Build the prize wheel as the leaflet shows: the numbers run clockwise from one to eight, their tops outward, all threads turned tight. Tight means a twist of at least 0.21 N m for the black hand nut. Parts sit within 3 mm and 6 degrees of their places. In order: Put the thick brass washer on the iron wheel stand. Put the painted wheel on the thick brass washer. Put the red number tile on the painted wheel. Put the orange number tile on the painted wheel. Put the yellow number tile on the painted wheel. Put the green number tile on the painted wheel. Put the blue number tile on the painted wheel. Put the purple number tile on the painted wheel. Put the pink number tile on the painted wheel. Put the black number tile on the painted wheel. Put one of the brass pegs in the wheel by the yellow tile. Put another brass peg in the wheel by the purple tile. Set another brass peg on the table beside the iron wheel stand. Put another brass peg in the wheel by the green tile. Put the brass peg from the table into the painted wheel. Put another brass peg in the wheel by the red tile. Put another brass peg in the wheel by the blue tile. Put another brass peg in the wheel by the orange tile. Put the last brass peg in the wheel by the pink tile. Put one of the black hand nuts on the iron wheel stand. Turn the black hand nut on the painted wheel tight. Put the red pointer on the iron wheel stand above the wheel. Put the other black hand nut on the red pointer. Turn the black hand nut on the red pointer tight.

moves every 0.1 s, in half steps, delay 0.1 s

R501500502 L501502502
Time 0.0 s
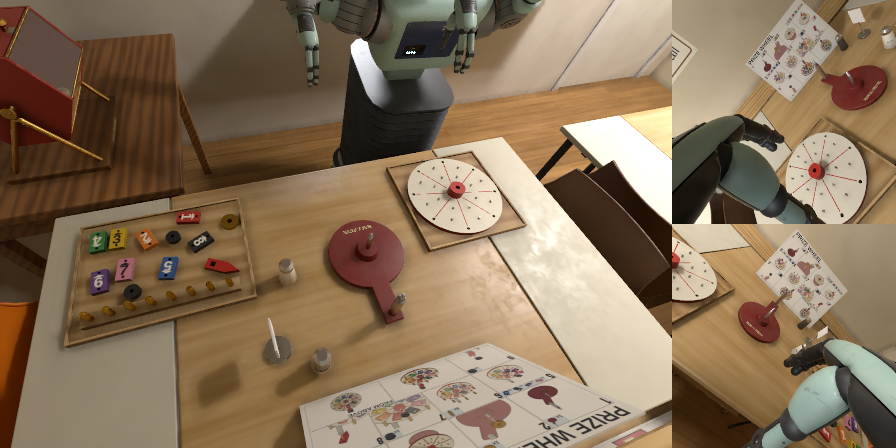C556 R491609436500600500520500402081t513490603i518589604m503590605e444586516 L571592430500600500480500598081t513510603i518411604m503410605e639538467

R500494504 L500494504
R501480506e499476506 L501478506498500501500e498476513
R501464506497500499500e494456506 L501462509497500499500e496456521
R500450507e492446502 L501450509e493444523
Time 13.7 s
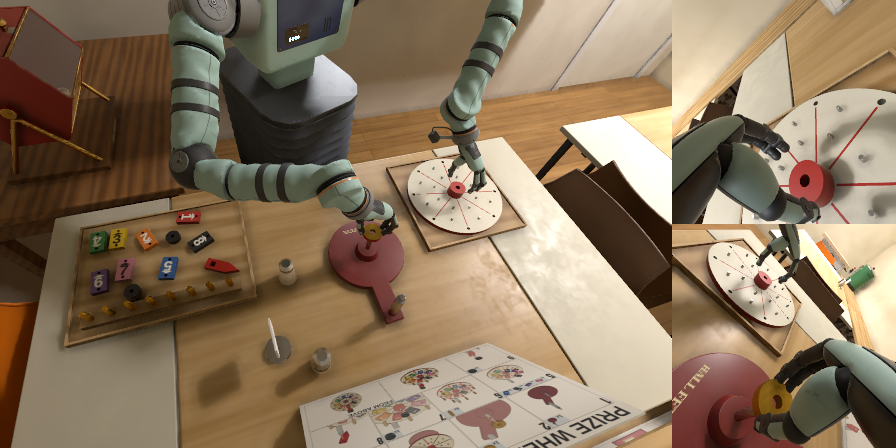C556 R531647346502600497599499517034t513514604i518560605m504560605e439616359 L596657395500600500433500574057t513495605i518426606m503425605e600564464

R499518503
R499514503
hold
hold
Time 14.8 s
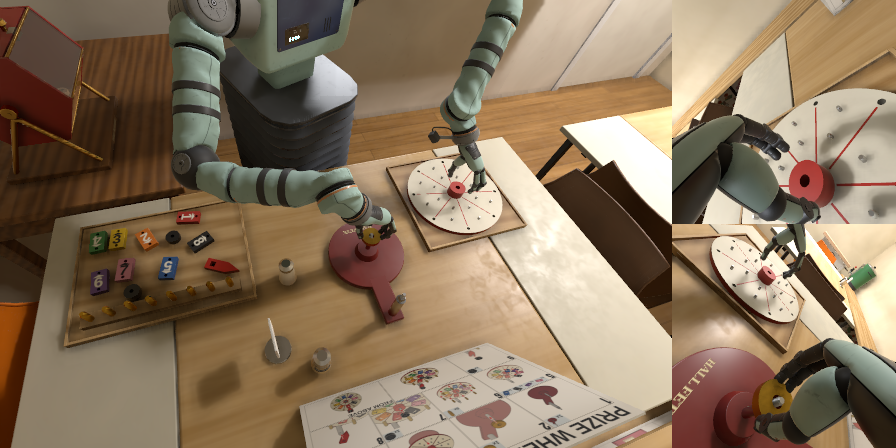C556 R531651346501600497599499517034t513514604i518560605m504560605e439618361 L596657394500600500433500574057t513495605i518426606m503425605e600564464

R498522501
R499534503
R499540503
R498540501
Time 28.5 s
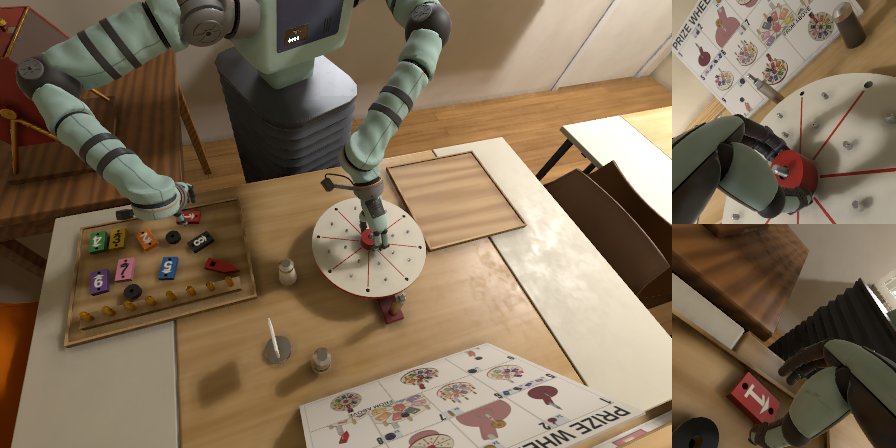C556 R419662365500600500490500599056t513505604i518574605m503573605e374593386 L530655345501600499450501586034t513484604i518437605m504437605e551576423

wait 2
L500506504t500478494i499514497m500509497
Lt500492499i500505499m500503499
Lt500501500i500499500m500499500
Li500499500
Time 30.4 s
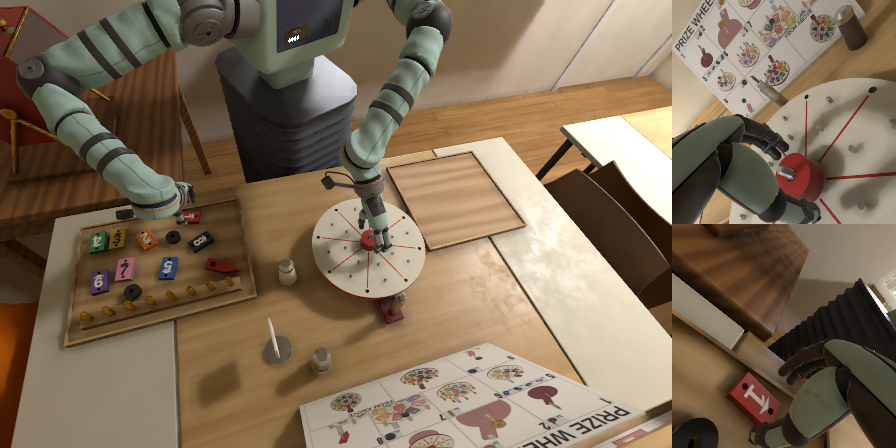C556 R419662365500600500490500599056t513505604i518574605m503573605e374593386 L530652345501600499450501586059t513496605i518425605m504425605e552575423

L499454503
L505452504
L522456512499500503500
L544462525499502506500
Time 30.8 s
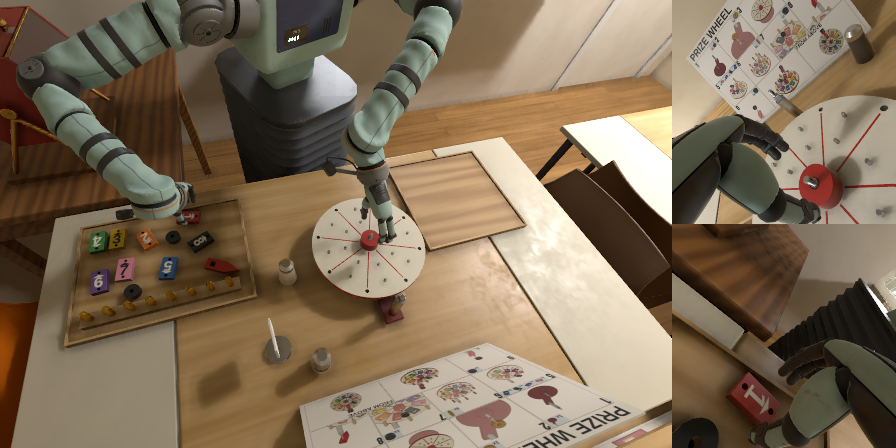C556 R419662365500600500490500599056t513505604i518574605m503573605e374593386 L531642346501600499450501586059t513496605i518425605m504425605e554567423

L570470537497504507500
L588478544496504509500
L601484550495502510500
L606486554495502510500e597490574
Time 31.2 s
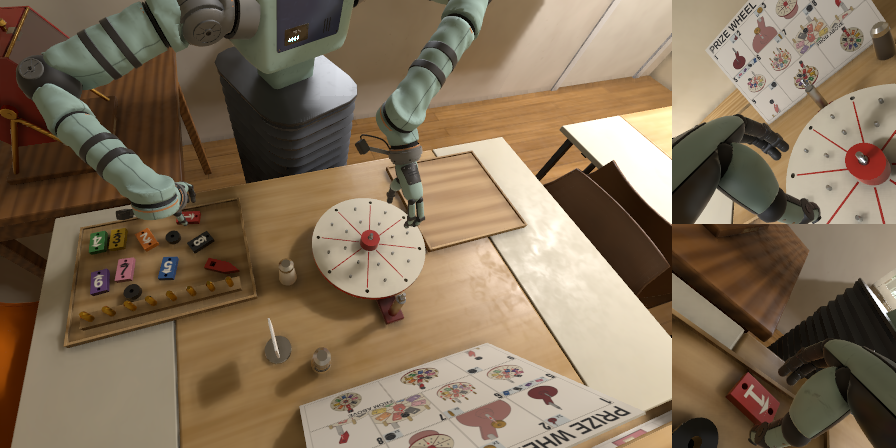C556 R419662365500600500490500599056t513505604i518574605m503573605e374593386 L547636353495600496452501587059t513496605i518425605m504425605e569559431

L606486554497504511500e590494581
L606486554497506511500e580498584
L606488554496504509500e571500588
L606486554495504510500e557494585
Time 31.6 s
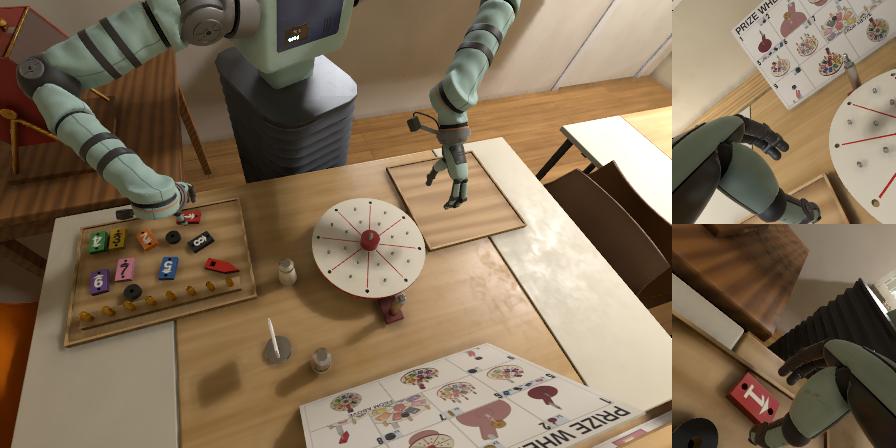C556 R419662365500600500490500599056t513505604i518574605m503573605e374593386 L570632365487599493454501589059t513496605i518425605m504425605e589557448

L608486553495504510500e547494584
L605486553495504510500
L604488554495504510500
L600488551496504509500
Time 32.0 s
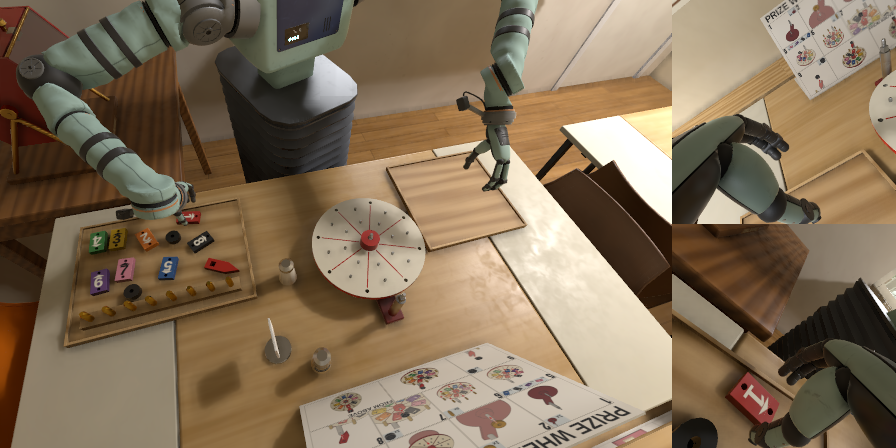C556 R419662365500600500490500599056t513505604i518574605m503573605e374593386 L593629376479597489457501590059t513496605i518425605m504425605e600557467

L582490541497502507500
L561492531497502507500
R498502501 L532496518
L510500508
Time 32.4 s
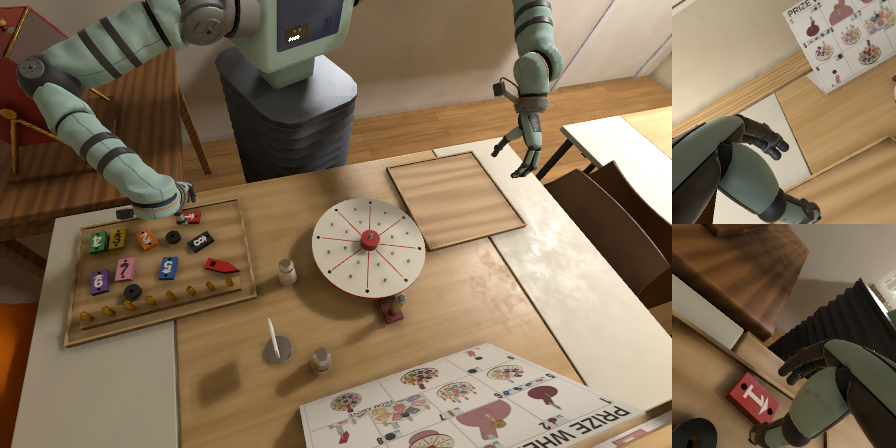C556 R419662365500600500490500599056t513505604i518574605m503573605e374593386 L609626384474596487459501591059t513496605i518425605m504425605e604559479

hold
hold
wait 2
L497502499
hold
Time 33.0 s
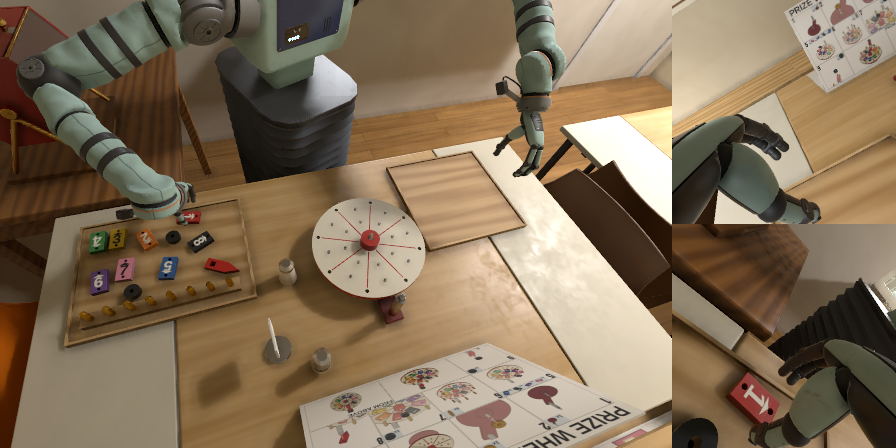C556 R419662365500600500490500599056t513505604i518574605m503573605e374593386 L609626384474596487459501591059t513496605i518425605m504425605e605560480

hold
hold
R499508503t500506500i500495500m500495500
R499514503
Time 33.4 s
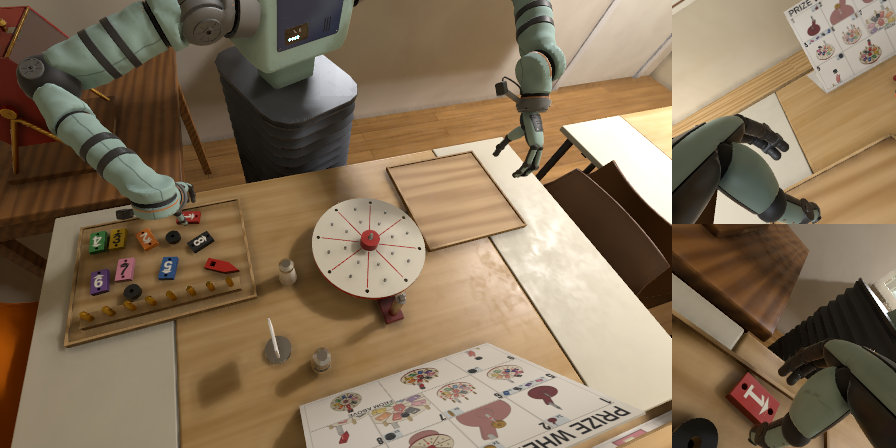C556 R419662365500600500490500599056t513505604i518573605m503573605e374593386 L609626384474596487459501591059t513496605i518425605m504425605e605560479

R499516503i500495500m500495500
R499518503497500499500t500505500i500495500m500495500
R498524501t500506500m500498500
R498528501t500501500i500498500m500498500
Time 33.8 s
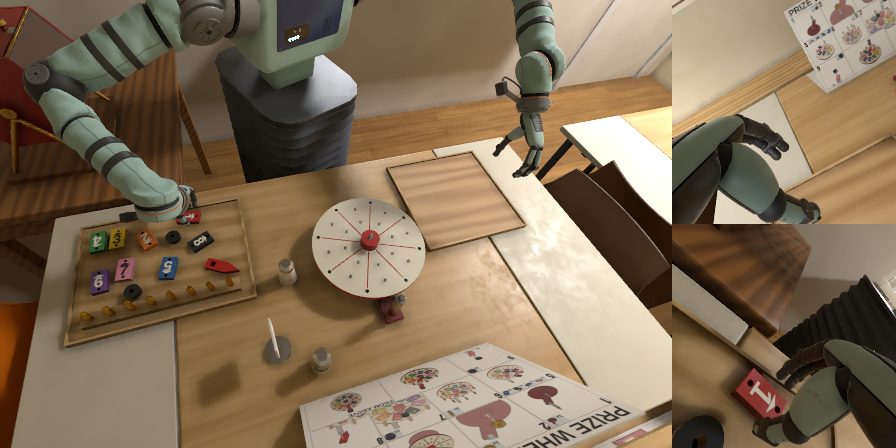C556 R419666365500600499490501599042t513512604i518567605m503567605e374596387 L609626384474596487459501591059t513496605i518425605m504425605e605560479

R501518502t500504500i500496500m500497500
Rt500499500i500499500m500499500
hold
Ri500501500
R498502501t500502500i500497500m500497500
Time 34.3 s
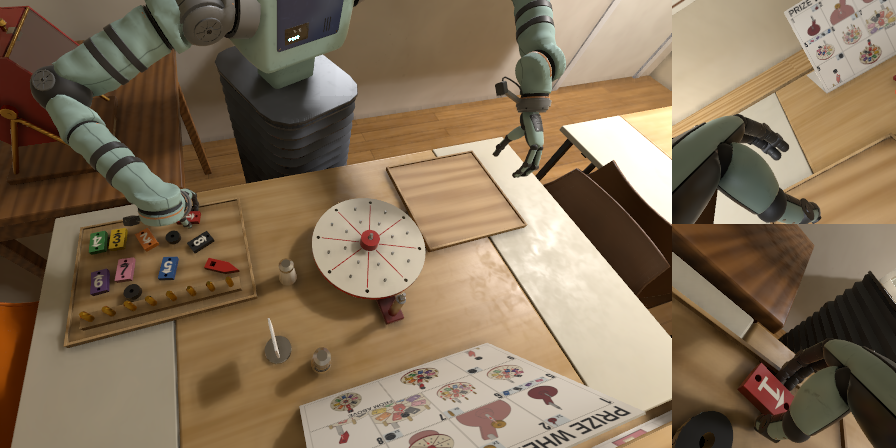C556 R419669365500600499490501599039t513514604i518564605m503565605e375599387 L609626384474596487459501591059t513496605i518425605m504425605e605560479

Rt500505500i500495500m500495500
Ri500495500m500495500
Rt500504500i500494500m500495500
Rt500504500i500494500m500495500
Rt500499500i500499500m500499500
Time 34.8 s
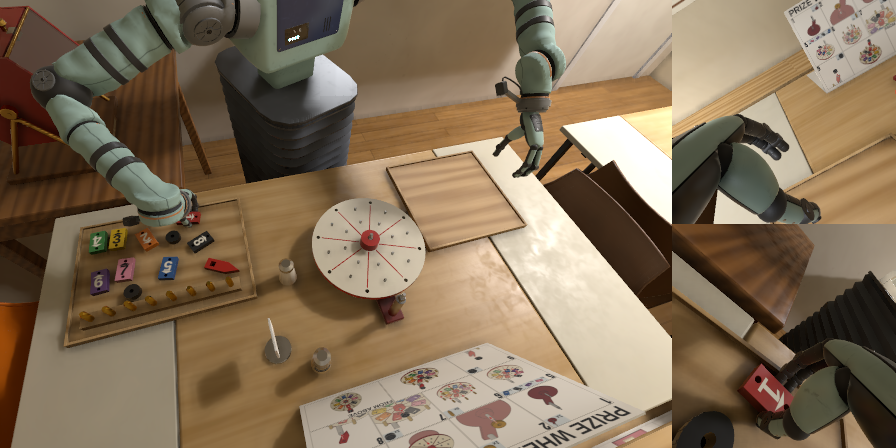C556 R419669365500600499490501599030t513517605i518560606m503560606e375599387 L609626384474596487459501591059t513496605i518425605m504425605e605560479

Rt501511498i499493498m500497499
Rt502523493i499487495m500494497
Rt503531489i499482493m500491496
hold
Ri500480494m501490497
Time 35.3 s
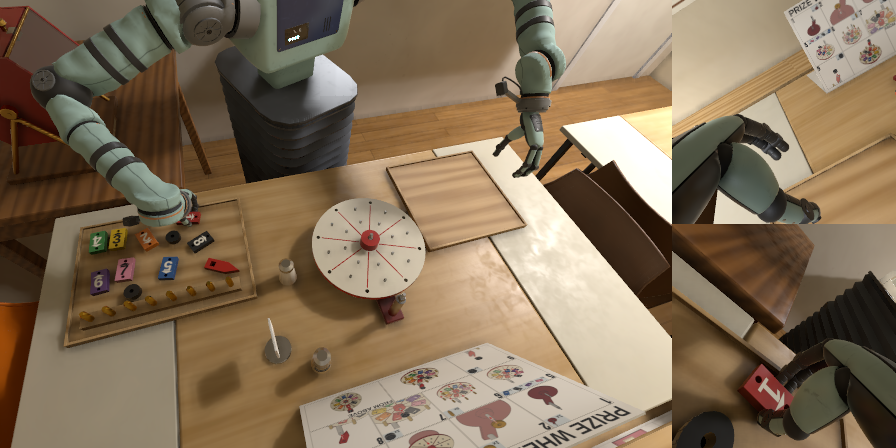C556 R419669365500600499490501599026t513519604i517558605m503558605e375599387 L609626384474596487459501591059t513496605i518425605m504425605e605560479

hold
hold
R499494503
R499482503
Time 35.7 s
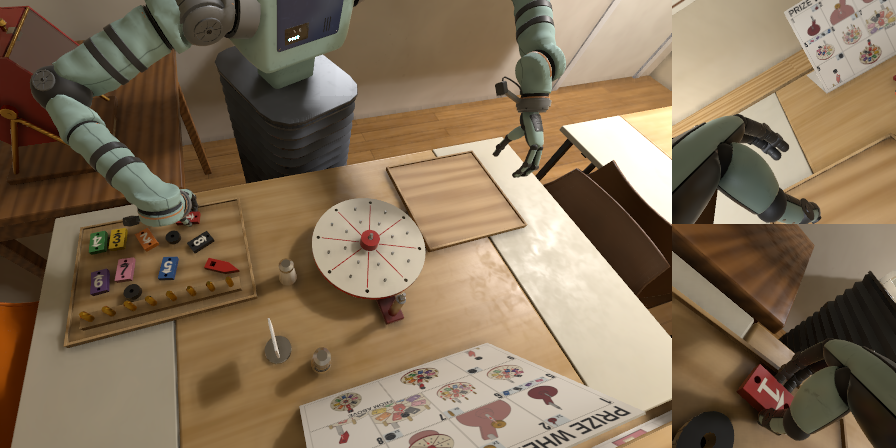C556 R419669365500600499490501599026t513519604i519558606m504559605e375599387 L609626384474596487459501591059t513496605i518425605m504425605e605560479

R504466500500502500500
R512454497500504500500
R531450490500510500500
R552452482500518500500e520478464
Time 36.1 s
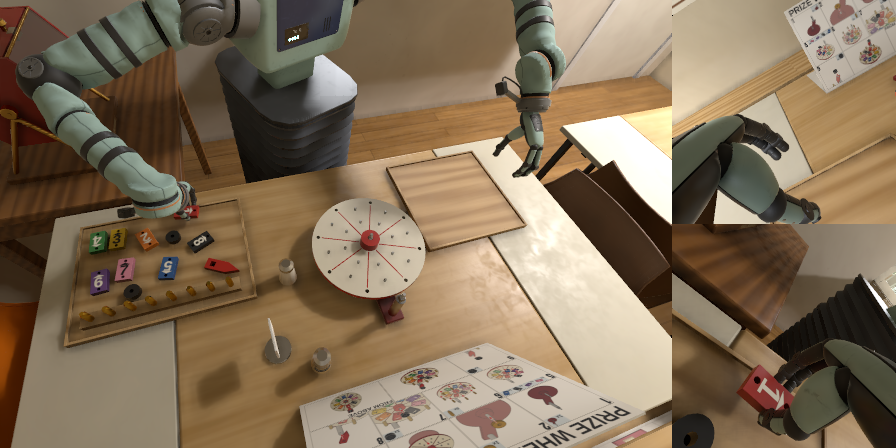C556 R421660364500600499492501600026t512519604i519558606m504559605e374593385 L609626384474596487459501591059t513496605i518425605m504425605e605560479

R578464473502526499500e532502457
R596478469502532499500e545520451
R607484464502536499500e552532451
R612488464499538498500
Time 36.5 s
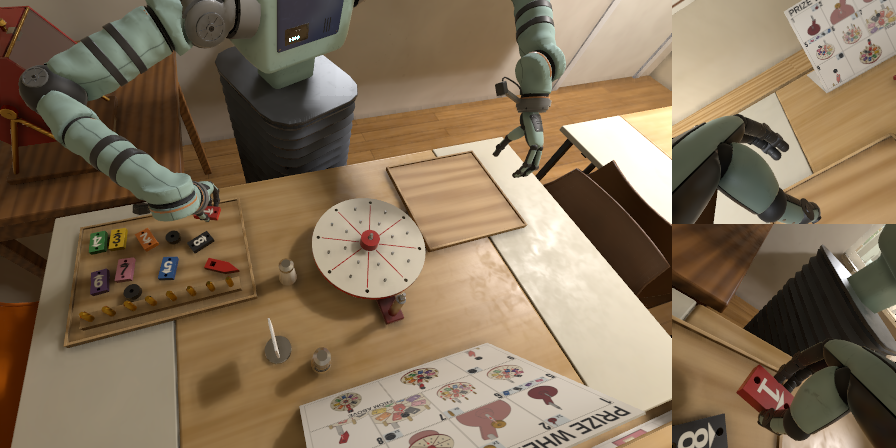C556 R439653358499600499513501599026t512519604i519557606m504559605e381592376 L609626384474596487459501591059t513496605i518425605m504425605e605560479

R615490465499538498500
R613490463501538497500
R613490463501538497500
R615490462499538498500t505529490
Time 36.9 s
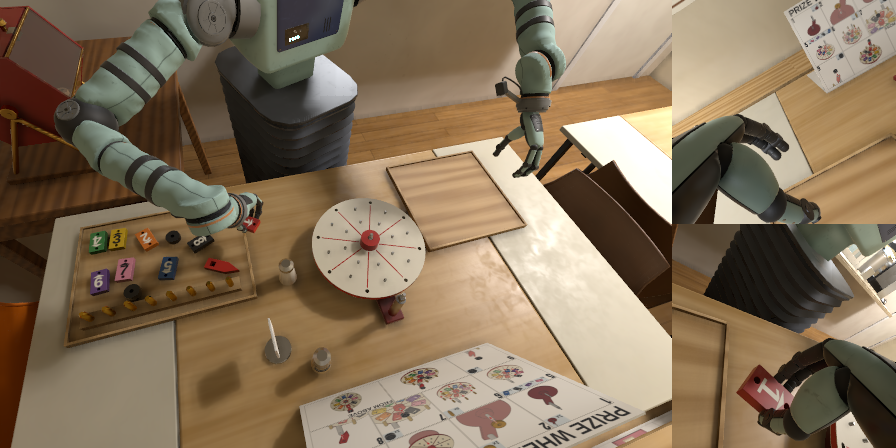C556 R464650350499600501540500592026t512519604i519557606m504559605e395600366 L609626384474596487459501591059t513496605i518425605m504425605e605560479

R616490464499538498500
R615490465498540497500
R613490463496540498500
R613490463497538499500
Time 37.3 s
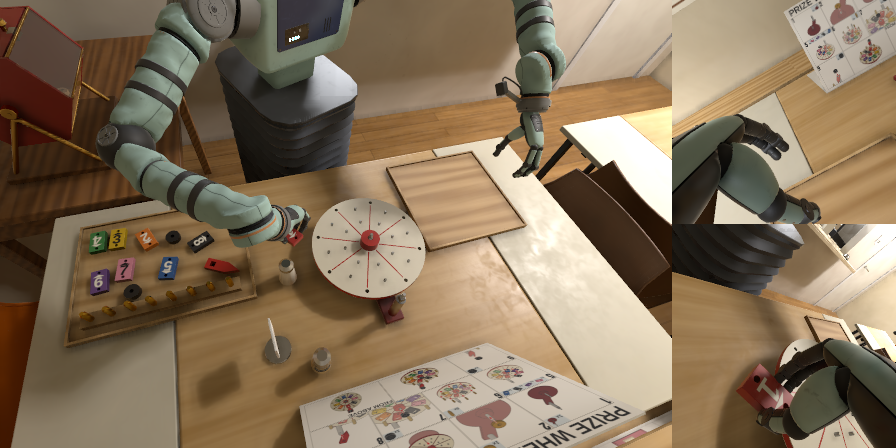C556 R489648341499600501565500576026t514519604i519558606m504558605e412606359 L609626384474596487459501591059t513496605i518425605m504425605e605560479

R615490465499538498500
R615490465498538497500
R613490463496538498500
R612494464497538499500
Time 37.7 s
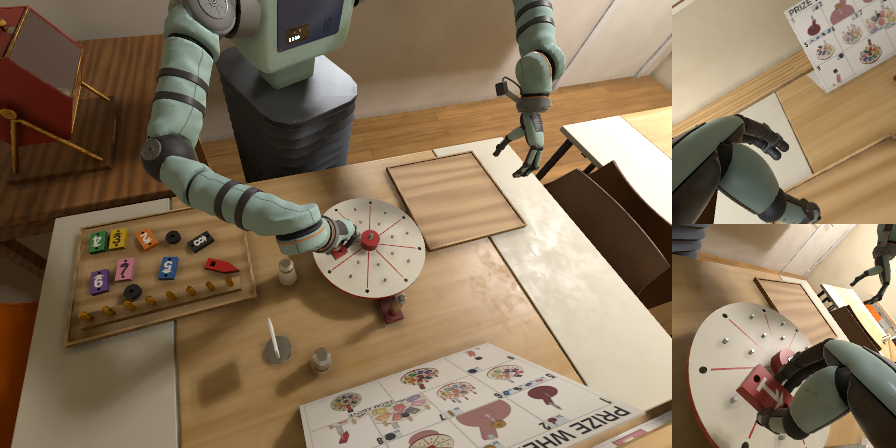C556 R514645333500600501583499555026t514519604i519558606m504558605e432607354 L609626384474596487459501591059t513496605i518425605m504425605e605560479

R602508468497534499500
R589524473497530499500
R559540482496520498500
R532548492496512498500
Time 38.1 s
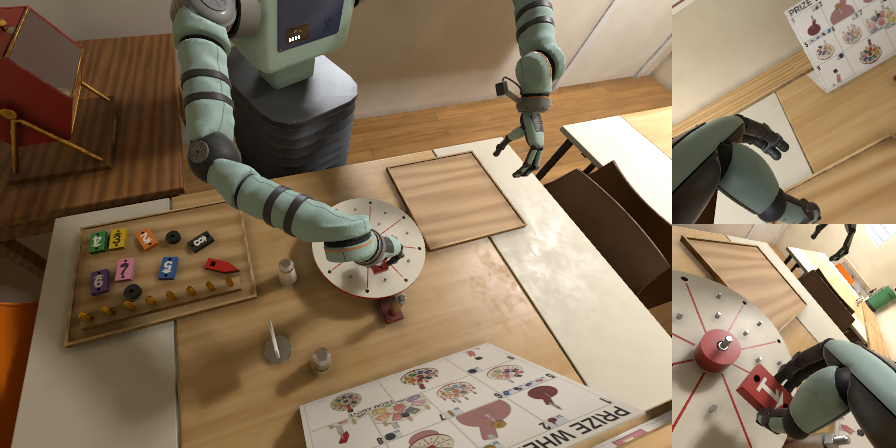C556 R535648326499600502594500534026t514519604i519558606m504558605e452606354 L609626384474596487459501591059t513496605i518425605m504425605e605560480

R512534497
hold
hold
R499502503
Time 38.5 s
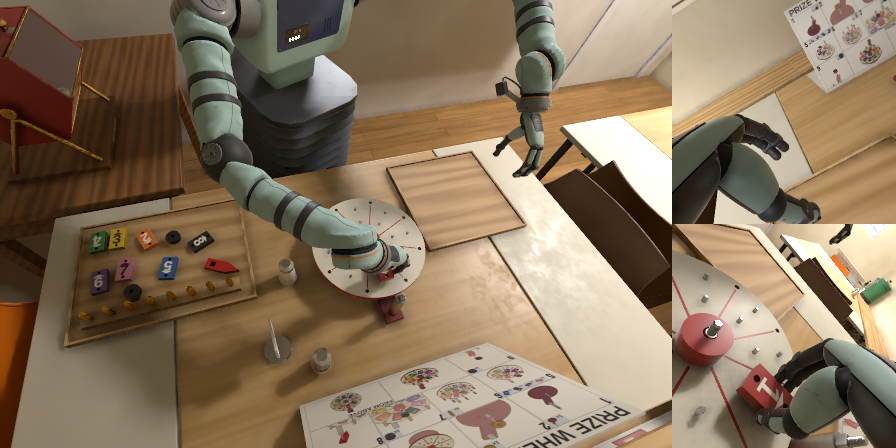C556 R537653325500600501595500531026t514519604i519558606m504558605e457608356 L609626384474596487459501591059t513496605i518425605m504425605e605560480

hold
R500504500502500499500
R500506500
R500510500
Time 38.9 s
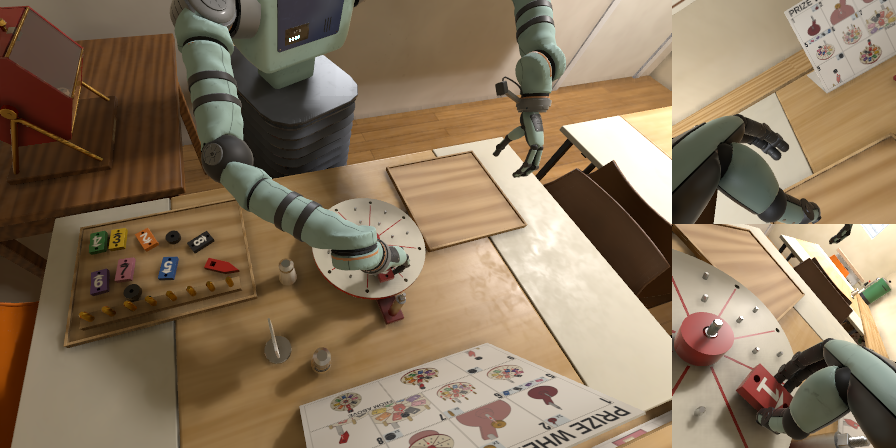C556 R537654325500600501595499531026t514519604i519558606m504558605e457608357 L609626384474596487459501591059t513496605i518425605m504425605e605560480

R498512501
R498514501
R498516501
R499510503
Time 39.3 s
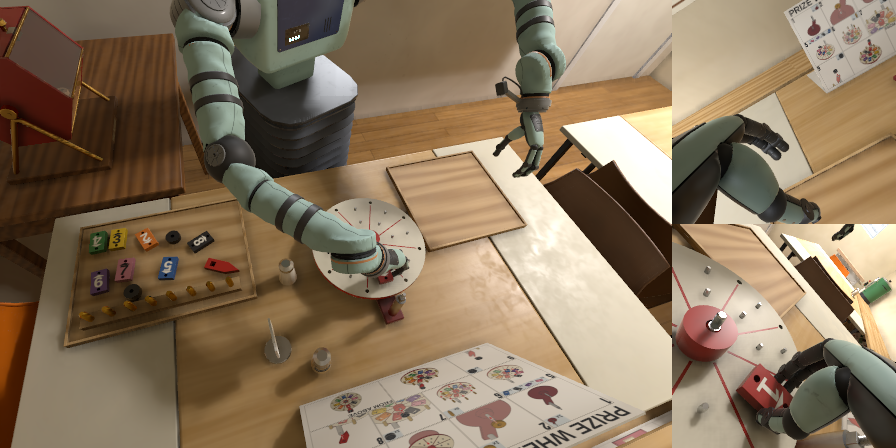C556 R537657325501600501595499531026t514519604i519558606m504558605e458609357 L609626384474596487459501591059t513496605i518425605m504425605e605560480

R499504503
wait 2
Rt502522493i498485495m500492497
Rt500508499i499495499m500497500
Rt500499500i500501500m500501500
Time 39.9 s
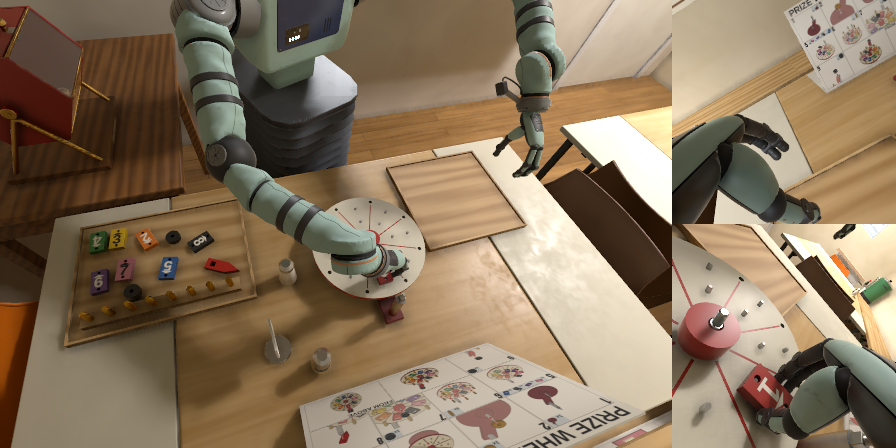C556 R538657325500600501595499531026t514519604i519558606m504558605e458609358 L609626384474596487459501591059t513496605i518425605m504425605e605560480

Rt500499500i501501500
Rt500499500i501502500m500502500
Rt500498500i500502500m500503500
Rt500495500i500506500m500506500
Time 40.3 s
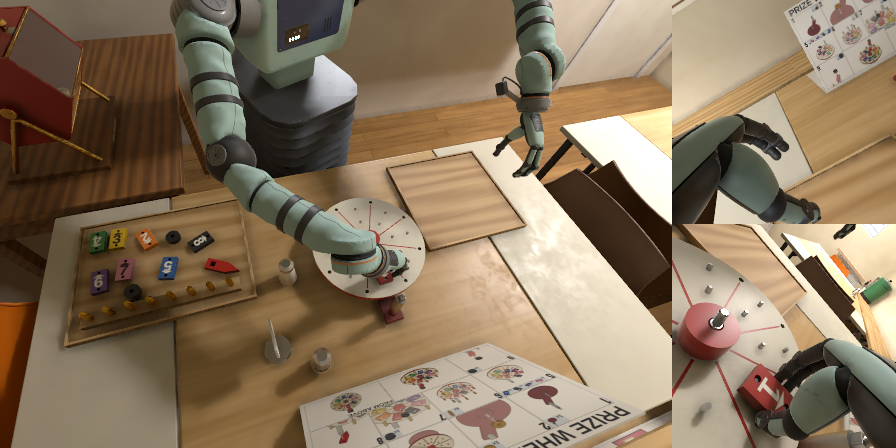C556 R538657325501600501595499531031t514517605i519560606m504560606e458609358 L609626384474596487459501591059t513496605i518425605m504425605e605560480

Rt500494500i499507500m500506500
R498502501t499495500i499507500
Ri498504499
R498500501i499500500m499501500
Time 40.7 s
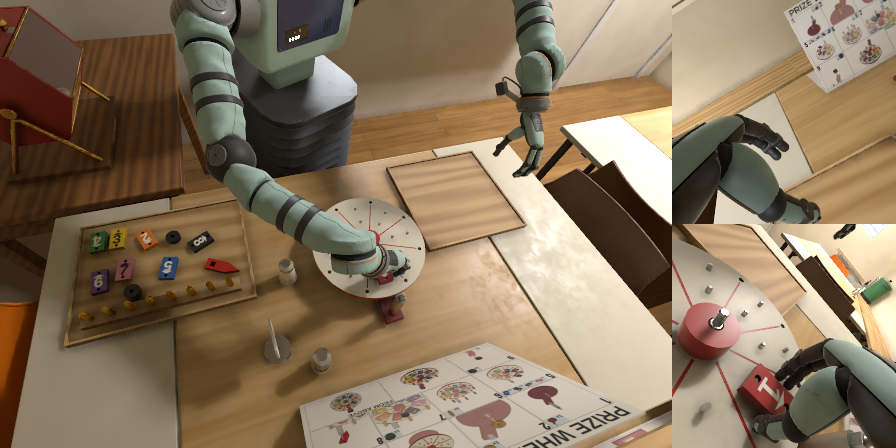C556 R538657325501600501595499531041t513512605i519566606m504566606e458609358 L609626384474596487459501591059t513496605i518425605m504425605e605560480

R498486501t499500500i500498500
R498468501t499501500i500498500m499499500
R495450503t500504500
R488440503t501509499i500496499m500497499
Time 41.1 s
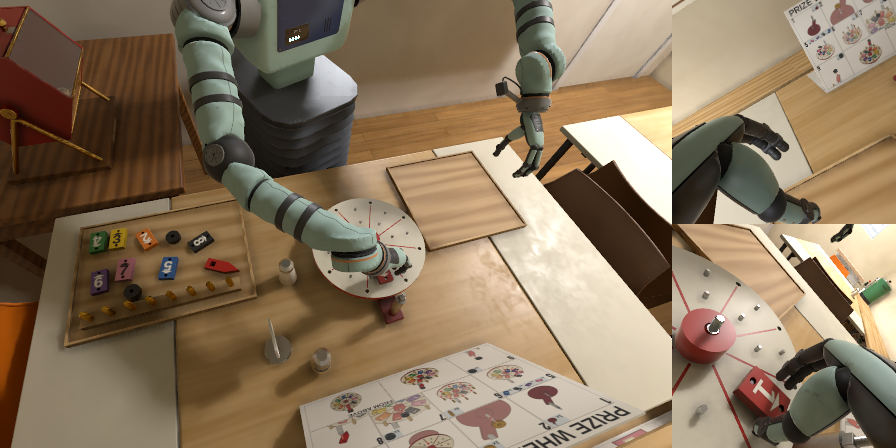C556 R537654325500600501595499531042t513511605i518566605m503566606e457608357 L609626384474596487459501591059t513496605i518425605m504425605e605560480

R468440506500496500500t500501500i500499500m500499500
R445446510502494499500
R418468515502492499500m500501500
R396496517500492500500i500501500
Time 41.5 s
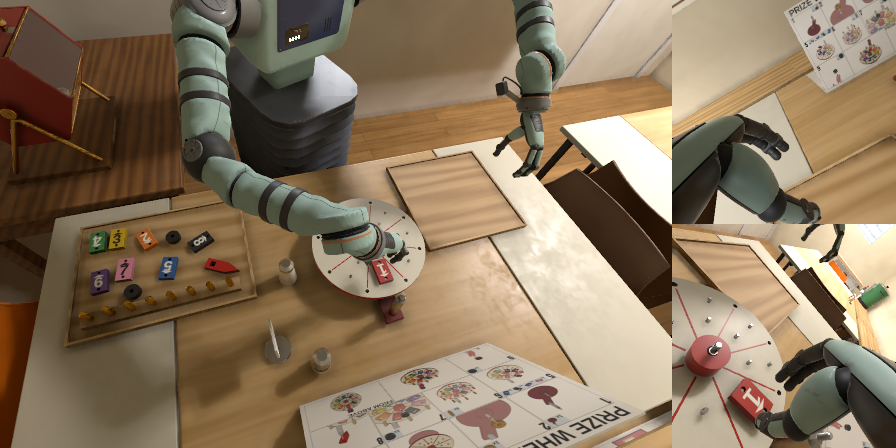C556 R531641326501600501594499533037t513515604i518564605m503564605e448605353 L609626384474596487459501591059t513496605i518425605m504425605e605560480

R385512519501490502500
R383520520503490501500
R382524521503490501500
R382526521501488502500e404502531
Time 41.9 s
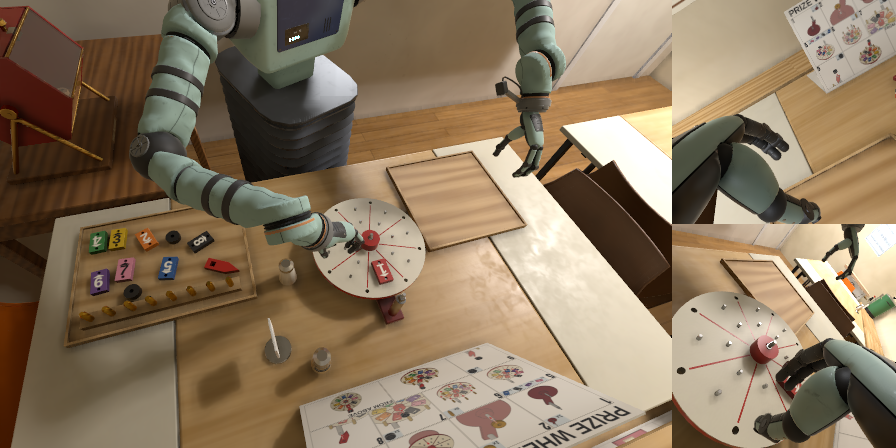C556 R507642330501600500592499539039t513514605i518565605m503565605e425606355 L609626384474596487459501591059t513496605i518425605m504425605e605560480

R383526520501488502500e409498535
R383524520501490502500e411490538
R382524521501490502500
R382524521503490501500
